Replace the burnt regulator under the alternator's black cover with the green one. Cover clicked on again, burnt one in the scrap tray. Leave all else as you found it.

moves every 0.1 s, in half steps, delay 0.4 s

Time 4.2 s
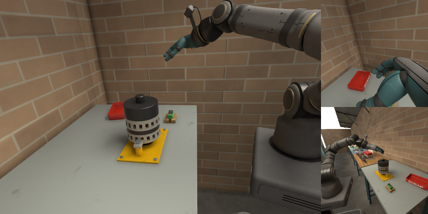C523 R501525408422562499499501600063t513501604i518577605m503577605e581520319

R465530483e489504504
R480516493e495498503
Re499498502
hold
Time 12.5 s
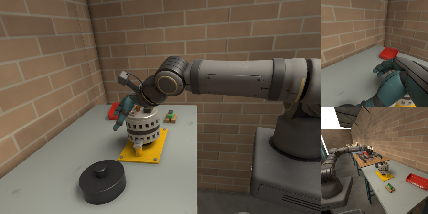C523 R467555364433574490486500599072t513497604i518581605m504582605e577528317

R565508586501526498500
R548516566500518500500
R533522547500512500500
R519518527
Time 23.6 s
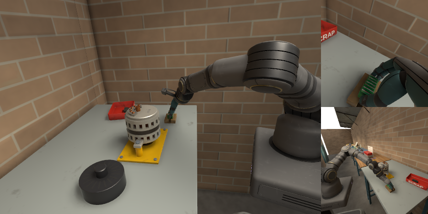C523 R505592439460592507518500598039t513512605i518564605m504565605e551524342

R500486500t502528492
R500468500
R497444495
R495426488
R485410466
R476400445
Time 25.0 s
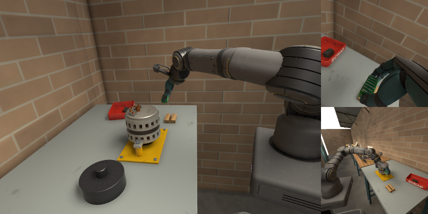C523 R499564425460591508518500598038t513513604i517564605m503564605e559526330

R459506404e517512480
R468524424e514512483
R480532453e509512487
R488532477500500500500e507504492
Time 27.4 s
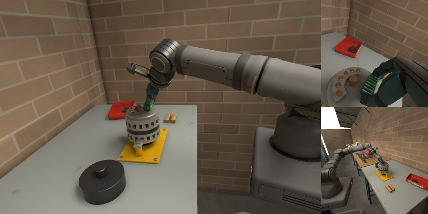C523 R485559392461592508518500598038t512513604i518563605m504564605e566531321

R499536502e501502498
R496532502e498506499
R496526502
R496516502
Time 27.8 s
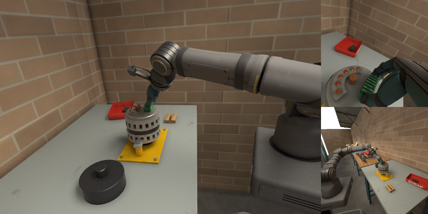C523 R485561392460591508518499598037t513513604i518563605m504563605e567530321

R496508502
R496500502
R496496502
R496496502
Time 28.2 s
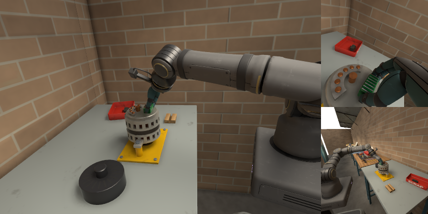C523 R485562392460591508518499598037t515513605i518562605m504563605e567529321

R499496502
hold
hold
R499498502t504538487i499475492m500486496
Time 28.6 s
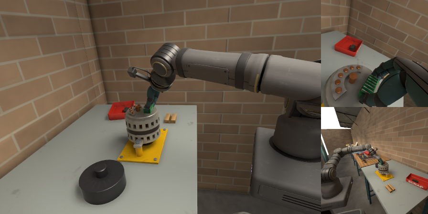C523 R485561392461592508518500598037t513513605i518563605m504563605e567529322

R499500502t501514498i500491499m500495499
Rt500499500i500501500m500501500
R499498502t500499500
R499490502t500499500i500501500m500502500
R499478502t500498500i500501500m500502500
R497460497t501495499i500505500m500505500
R494448489499498502500t500492499i501512500m500510500
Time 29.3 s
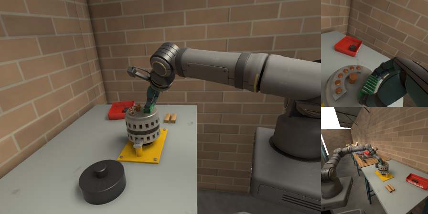C523 R485561392461592508518500598041t513511605i517564605m503565605e567529322

R479450466499494504500t500492500i500512500m500511500
R462464440498486509500t500496500i500506500m500506500
R446480413498476514500i500500499m500501500
R438496398497468519500t500501500i500498500
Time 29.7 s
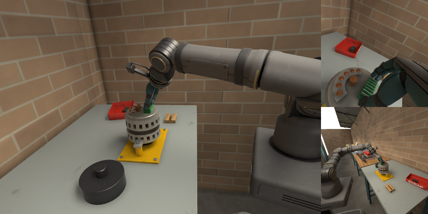C523 R484558392461592508518500598048t513508604i517568605m503569605e567528322

R435510392499464523500
R436522394497462524500
R438534398496460526500
R439544402496460526500
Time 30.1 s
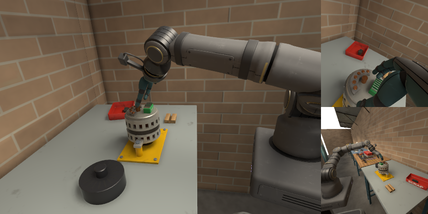C523 R478552382456590504510501599061t513502604i518576605m503576606e568526323

R443554408496462526500e516520482
R446564413497464524500e509524484
R457572431497470519500e506522487
R468574451498476514500e502518491
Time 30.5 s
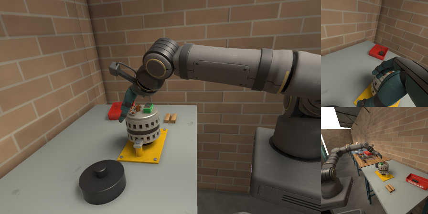C523 R468555365445583492489502599060t513503604i518575605m503576606e572528319

R481566473498482511500
R491554486499488507500
R497536497
R500518500
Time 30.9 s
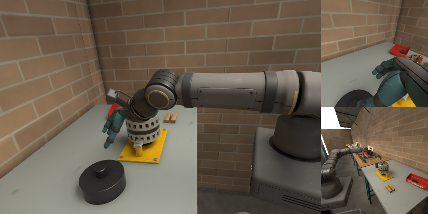C523 R459565351438576480470501595060t513503604i518575605m503576606e574531317

hold
hold
hold
R493514499t500506500i500496500m500495500
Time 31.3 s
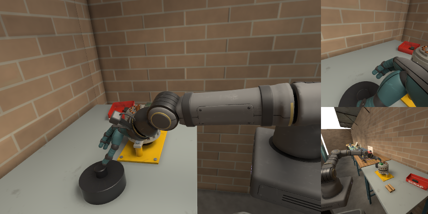C523 R457574348437574476464500593060t513503604i518575605m503576606e574532316

R487530497
R481548494499500502500t500506500i500496500m500495500
R480554493t500505500i500496500m500495500
R484548497t500505500i500496500m500495500
R489538498t500505500i500495500m500494500
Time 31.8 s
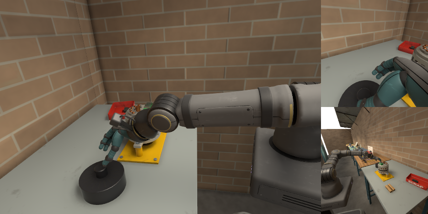C523 R457575348437574476464500593055t513505604i518573605m503573606e574533316

R494524500t500504500i500495500m500494500
R499512502t500504500i500495500m500494500
Rt500504500i500495500m500494500
Ri500495500m500494500
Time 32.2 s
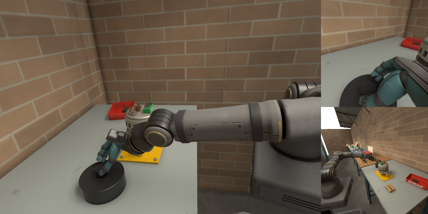C523 R454583346436573475464500593044t513512604i518568605m503567606e571537316

Rt500504500i500494500m500494500
Ri500494500m500494499
Rt500499500i500494500m500499499
Rt500501500i500499500m500498499
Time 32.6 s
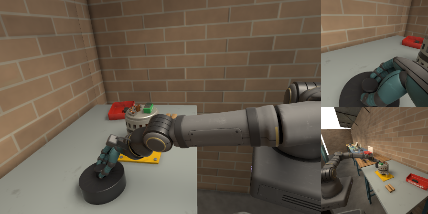C523 R454585346436573475464500593032t513516604i517562606m503560606e570539316

Rt500513497i500493498m500495498
Rt502525493i500487495m500492497
Rt503531489i499482493m501490496
hold
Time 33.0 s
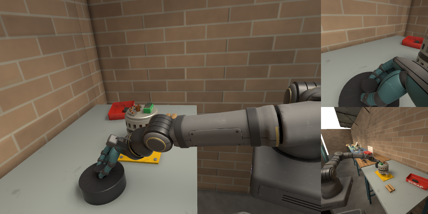C523 R454585346436573475464500593029t513516605i518557606m503557606e570539316

Rm501489497
hold
R500488503i500482493m500489496
R500470503
R499444502
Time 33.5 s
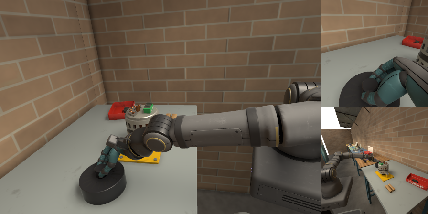C523 R454585346436573475464500593025t513519604i517556605m504556605e570539316

R500420500500502500500
R500396500500504500500
R502378501500508500500
R503366505500512500500
R508360512500516500500
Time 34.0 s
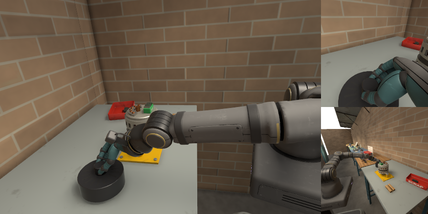C523 R453582346436573475464500593025t513519604i518556605m503556605e570537316

R516364530500518500500
R529374552500520500500
R541398578500520500500
R552424601500520500500
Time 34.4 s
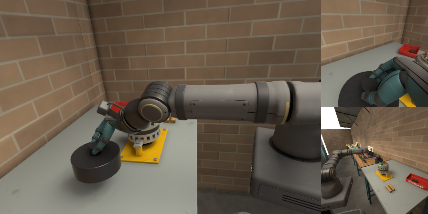C523 R454564346436573477467500594025t513519604i518556605m503556605e571533317

R560454616500520500500
R565476623500520500500
R567490627500520500500
R567496627500520500500
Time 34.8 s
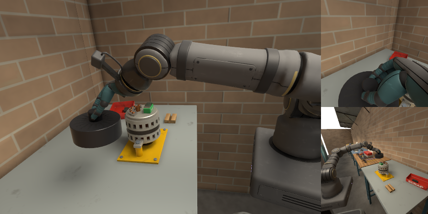C523 R457544353434573484477500597024t513519604i518556605m503556605e571527320

R564506622500516500500
R559518612500514500500
R547536592500510500500
R533552563
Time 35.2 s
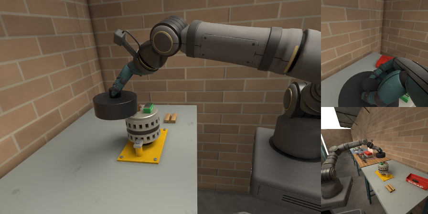C523 R467538371432573491488500599024t513519604i518556605m503556605e575522321

R518558534
R508552515
R503536505
hold
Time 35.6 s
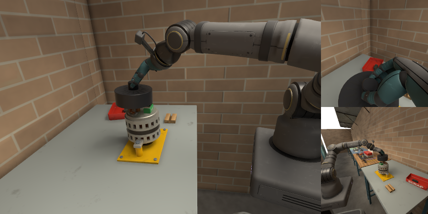C523 R476540390432573497496501600024t513519604i518556605m503556605e577518323

hold
hold
hold
R500500503501502496500
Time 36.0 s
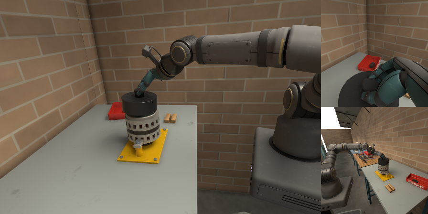C523 R478549394432573498497500600024t513519604i518556605m503556605e577518323

R500502503502502491500
R500510503
R500516503
R500522503500500497500
R500522503
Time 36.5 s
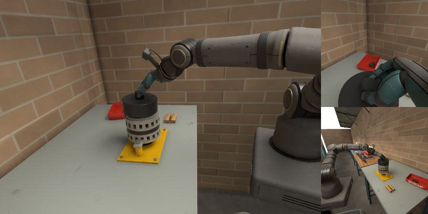C523 R478550394432573498497500600024t513519604i518556605m503556605e577518323

R500524503
R500524503
R500530503
R500534503
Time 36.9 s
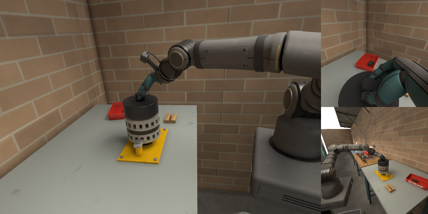C523 R478552394435576499498499600025t513519604i518556605m503556605e576519323

R499534502
hold
R499520502
R499508502
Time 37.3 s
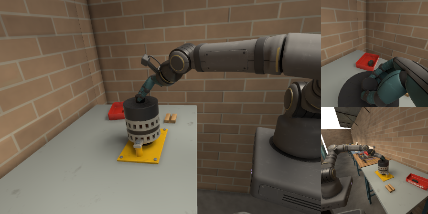C523 R479553394434575499497499600024t515518604i518555605m504555604e576519323

R499500502
R499494502
R499494502
R500494503
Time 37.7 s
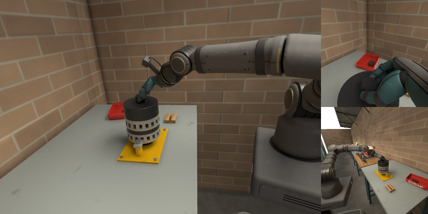C523 R479554394433575500497498600024t516518604i519555605m505555604e576519323

hold
hold
R502498501t502522493i499486495m501492497
R502500501t501508499i500495499m500497499
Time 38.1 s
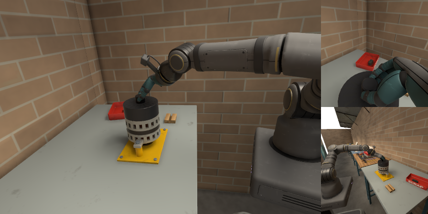C523 R478553394435576499497499600024t514519604i518556605m503556605e576519323

Rt500499500i500501500m500501500
R502498501t500499500i500501500m500501500
R502490501t500499500i500502500m500502500
R503478503t500498500i500502500m500502500
R509460502t500495500i500505500m500506500
R513444503500500503500t500491500i500511500m500511500
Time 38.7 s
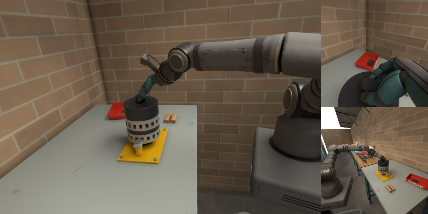C523 R478553394435576499498499600028t514517604i518557605m503557605e576519323

R523426504499500507500t500488500i500515500m500515500
R531412504498500511500t499488500i500514500m500514500
R540408503498500514500
R541414504498500514500e539486494
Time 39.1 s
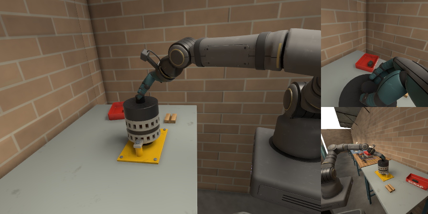C523 R479549394435576499498499600036t513513604i518562605m503562605e576519323

R537428503499500513500t500499500e532492494
R530444502e519502490
R519464503500500506500e511504494
Re504504495
